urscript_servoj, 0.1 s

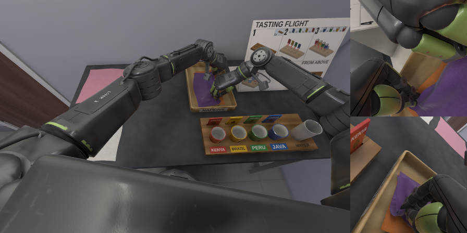R joints 71 34 -79 71 110 -72 -73, 515 -126 34, 1 -1 -100, -21 98 -1, 0, tips 14 55 118, 21 58 126, 3 57 125, -13 53 122, -28 54 109. L joints 75 -10 -80 27 83 -38 -57, 682 -98 36, 44 10 -89, -21 98 0, 0, tips 14 -44 125, 24 -50 125, 4 -50 127, -13 -47 121, -28 -49 109. Torso joints 437. Base. Head 10 60. Camera 91 10 538, 49 9 -87, 17 -98 0
servoj([1.2434, 0.5923, -1.3772, 1.2453, 1.9168, -1.2533, -1.2749]) # right
rq_move(255) # right
set_thumb([0.014, 0.055, 0.118]) # right
set_index([0.021, 0.058, 0.126]) # right
set_middle([0.003, 0.057, 0.125]) # right
set_ring([-0.013, 0.053, 0.122]) # right
set_little([-0.028, 0.054, 0.109]) # right
servoj([1.3024, -0.1718, -1.3945, 0.4649, 1.4571, -0.6719, -0.9874]) # left
rq_move(255) # left
set_thumb([0.014, -0.044, 0.125]) # left
set_index([0.024, -0.050, 0.125]) # left
set_middle([0.004, -0.050, 0.127]) # left
set_ring([-0.013, -0.047, 0.121]) # left
set_little([-0.028, -0.049, 0.109]) # left
set_torso([0.437])
set_base([0.000, 0.000, 0.0000])
set_head([0.1744, 1.0476])

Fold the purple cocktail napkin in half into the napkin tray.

servoj([1.2392, 0.5933, -1.3761, 1.2396, 1.9162, -1.2542, -1.2838]) # right
set_thumb([0.020, 0.075, 0.105]) # right
set_index([0.020, 0.036, 0.116]) # right
set_middle([0.004, 0.048, 0.120]) # right
set_ring([-0.013, 0.052, 0.122]) # right
set_little([-0.028, 0.055, 0.109]) # right
servoj([1.2982, -0.1867, -1.3866, 0.4360, 1.4638, -0.6672, -1.0101]) # left
rq_move(254) # left
set_thumb([0.017, -0.067, 0.116]) # left
set_index([0.020, -0.037, 0.120]) # left
set_middle([0.004, -0.043, 0.123]) # left
set_little([-0.028, -0.050, 0.109]) # left
set_base([0.000, 0.000, 0.0001])
set_head([0.1728, 1.0473])
